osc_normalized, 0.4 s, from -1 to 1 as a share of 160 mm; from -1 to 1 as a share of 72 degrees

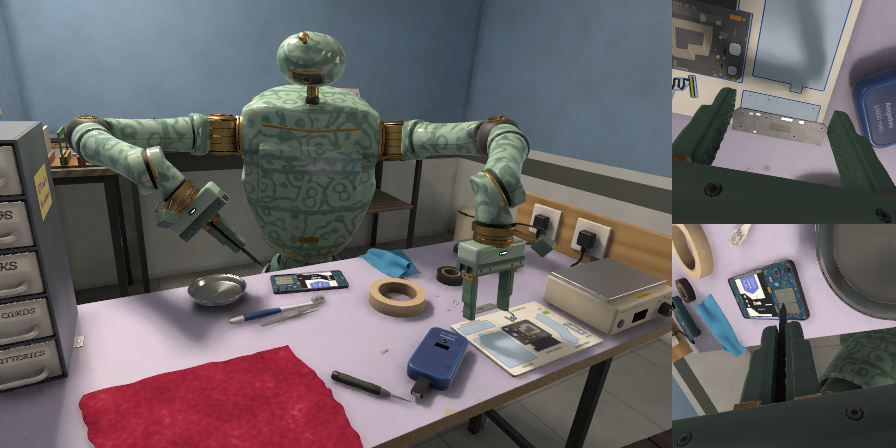R 519 -151 97, -2 72 -70, 3 -70 -72, 5. L 683 301 53, 12 4 -99, 38 -93 0, 70. Base. Camera 1277 -30 419, -94 9 -34, 8 100 5

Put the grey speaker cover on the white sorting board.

[0.000, 0.000, 0.000, 0.000, 0.000, 0.000, 1.00, 0.002, -0.005, -0.081, -0.001, 0.003, 0.002, -0.26, 0.000, 0.000, 0.000]
